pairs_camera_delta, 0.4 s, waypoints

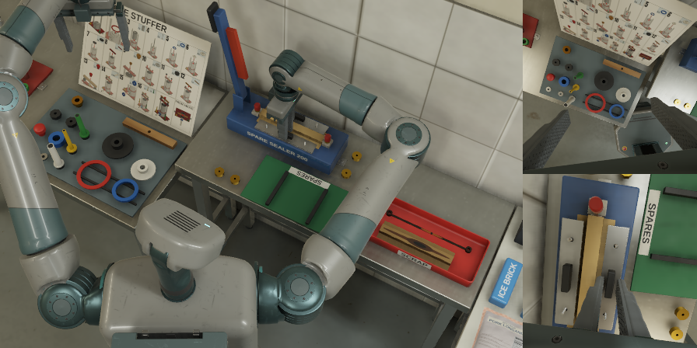R 66 -118 1902, 1 54 84, -50 74 -46, 20. L -397 -313 1690, 1 54 84, 100 -1 -1, 128. Base. Camera 2447, -2 -53 -85

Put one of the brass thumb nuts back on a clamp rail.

R: position x=-50 y=+24 z=-38 rotation rx=+0.0 ry=-10.1 rz=-16.0 | L: position x=-1 y=+0 z=+0 rotation rx=+0.1 ry=+0.0 rz=+0.0 | base forward=+0 left=+0 turn_left=+0.0
